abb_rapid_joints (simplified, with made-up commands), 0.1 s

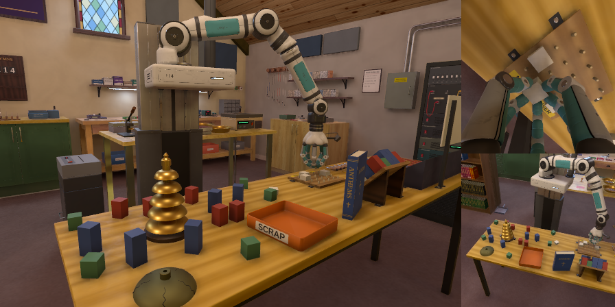R joints -72 72 76 0 32 151, 245 572 777, 0 0 -100, 20 -98 0, 26, tips 0 -27 146, 20 -5 146, 11 14 145, -12 14 145, -21 -8 145. Torso joints 813. Camera 1189 -280 1055, -89 41 -19, 42 91 2
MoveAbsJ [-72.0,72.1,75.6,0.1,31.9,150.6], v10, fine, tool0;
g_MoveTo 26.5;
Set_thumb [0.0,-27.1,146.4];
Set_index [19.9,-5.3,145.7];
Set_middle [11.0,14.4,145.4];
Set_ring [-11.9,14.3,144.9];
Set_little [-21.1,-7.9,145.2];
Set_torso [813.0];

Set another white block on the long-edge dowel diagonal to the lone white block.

MoveAbsJ [-71.9,72.8,75.7,0.4,30.7,150.2], v40, fine, tool0;
g_MoveTo 11.1;
Set_thumb [0.0,4.7,125.7];
Set_index [-17.0,-4.8,119.5];
Set_middle [9.9,-6.0,135.2];
Set_ring [-10.8,-3.7,136.3];
Set_little [15.0,-6.9,120.2];
